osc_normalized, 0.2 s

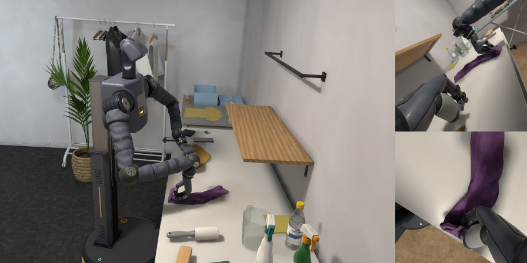R 364 -244 134, -77 -14 -62, 61 10 -78, 0, tips 13 48 120, 23 57 125, 4 58 125, -13 52 122, -27 54 109. L 382 57 158, 26 -28 -92, -62 68 -39, 0, tips 11 -42 119, 23 -46 124, 4 -50 125, -13 -51 122, -28 -53 109. Base. Camera 683 -1699 1042, -14 93 -35, 98 17 6

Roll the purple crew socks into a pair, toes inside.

[0.007, 0.000, 0.005, 0.020, -0.061, 0.000, 1.00, -0.012, -0.053, 0.045, 0.001, 0.034, 0.024, -0.002, 0.013, 0.008, 0.000, 0.007, 0.000, -0.003, 0.006, 0.000, 0.000, 0.000, 0.000, 0.000, 0.000, 0.000, 0.99, 0.004, -0.018, -0.004, 0.000, 0.008, -0.002, 0.000, 0.000, 0.000, 0.000, 0.000, 0.000, 0.000, 0.000, 0.000, 0.000, 0.000, 0.000]
